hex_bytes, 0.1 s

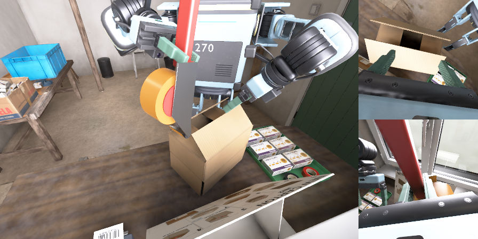R 14 97 332, 63 32 -71, -68 -20 -70, 22. L 176 265 446, -39 81 44, 75 0 66, 100. Base. Camera 586, -1 59 81, 100 2 0

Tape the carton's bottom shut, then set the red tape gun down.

800800800800800800FED8008008008008008001867AA8777B4
